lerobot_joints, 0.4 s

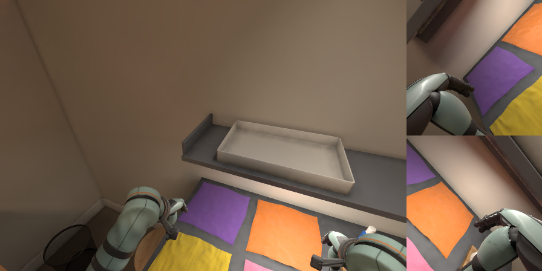R joints 19 -6 -8 121 32 -125 52, 449 -130 220, -1 -1 -100, 100 0 -1, 81, tips 13 -10 103, 18 89 104, 3 90 105. L joints 7 21 1 132 56 -118 55, 402 274 200, 0 -1 -100, -100 0 0, 81, tips 13 10 103, 18 -89 104, 3 -90 105. Torso joints 312. Base. Head 24 28. Camera 114 46 725, 78 36 -52, 41 -91 -2
{"right_j1.pos": 19.3, "right_j2.pos": -6.1, "right_j3.pos": -8.5, "right_j4.pos": 121.3, "right_j5.pos": 32.1, "right_j6.pos": -125.2, "right_j7.pos": 52.5, "right_grip.pos": 100, "right_thumb_x.pos": 12.6, "right_thumb_y.pos": -10.3, "right_thumb_z.pos": 103.3, "right_index_x.pos": 17.8, "right_index_y.pos": 89.0, "right_index_z.pos": 104.3, "right_middle_x.pos": 3.4, "right_middle_y.pos": 89.6, "right_middle_z.pos": 105.3, "left_j1.pos": 6.6, "left_j2.pos": 20.9, "left_j3.pos": 0.5, "left_j4.pos": 131.7, "left_j5.pos": 56.2, "left_j6.pos": -118.1, "left_j7.pos": 54.6, "left_grip.pos": 100, "left_thumb_x.pos": 12.7, "left_thumb_y.pos": 10.3, "left_thumb_z.pos": 103.3, "left_index_x.pos": 17.8, "left_index_y.pos": -89.1, "left_index_z.pos": 104.3, "left_middle_x.pos": 3.4, "left_middle_y.pos": -89.5, "left_middle_z.pos": 105.2, "t1.pos": 312.1, "forward.pos": 0.0, "left.pos": 0.0, "turn_left.pos": 0.0, "pan.pos": 24.0, "tilt.pos": 27.5}

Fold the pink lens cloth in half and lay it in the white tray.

{"right_j1.pos": 19.9, "right_j2.pos": -6.1, "right_j3.pos": -8.7, "right_j4.pos": 120.3, "right_j5.pos": 31.8, "right_j6.pos": -124.9, "right_j7.pos": 52.7, "right_grip.pos": 100, "right_thumb_x.pos": 12.6, "right_thumb_y.pos": -10.3, "right_thumb_z.pos": 103.3, "right_index_x.pos": 17.8, "right_index_y.pos": 89.0, "right_index_z.pos": 104.3, "right_middle_x.pos": 3.4, "right_middle_y.pos": 89.6, "right_middle_z.pos": 105.3, "left_j1.pos": 6.8, "left_j2.pos": 21.2, "left_j3.pos": 0.9, "left_j4.pos": 130.8, "left_j5.pos": 56.3, "left_j6.pos": -117.3, "left_j7.pos": 54.0, "left_grip.pos": 100, "left_thumb_x.pos": 12.7, "left_thumb_y.pos": 10.3, "left_thumb_z.pos": 103.3, "left_index_x.pos": 17.8, "left_index_y.pos": -89.1, "left_index_z.pos": 104.3, "left_middle_x.pos": 3.4, "left_middle_y.pos": -89.5, "left_middle_z.pos": 105.2, "t1.pos": 312.1, "forward.pos": -0.9, "left.pos": -1.0, "turn_left.pos": 0.0, "pan.pos": 23.9, "tilt.pos": 27.6}
